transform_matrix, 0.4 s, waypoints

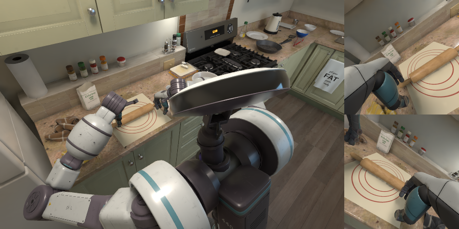R 615 -180 1016, -1 0 -100, 100 6 -1, 43, tips 22 26 153, 30 89 155, 6 90 155. L 646 102 1055, 0 0 -100, -100 -3 0, 45, tips 22 -25 153, 30 -90 155, 6 -90 154. Base. Camera -66 287 1796, 55 -45 -71, -60 -80 4
right matrix: -0.058 0.998 -0.009 0.615 0.998 0.058 -0.004 -0.180 -0.003 -0.009 -1.000 1.016; gripper: 0.043; thumb: 0.022 0.026 0.153; index: 0.030 0.089 0.155; middle: 0.006 0.090 0.155
left matrix: 0.029 -1.000 0.004 0.646 -1.000 -0.029 -0.001 0.102 0.002 -0.004 -1.000 1.055; gripper: 0.045; thumb: 0.022 -0.025 0.153; index: 0.030 -0.090 0.155; middle: 0.006 -0.090 0.154
base: 0.000 0.000 0.000

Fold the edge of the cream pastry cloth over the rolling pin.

right matrix: -0.057 0.998 -0.008 0.614 0.998 0.057 -0.003 -0.180 -0.003 -0.008 -1.000 1.002; index: 0.030 0.090 0.155
left matrix: 0.038 -0.999 0.004 0.629 -0.999 -0.038 -0.002 0.082 0.002 -0.004 -1.000 1.031; gripper: 0.044; thumb: 0.022 -0.026 0.153; index: 0.030 -0.090 0.154; middle: 0.006 -0.091 0.154
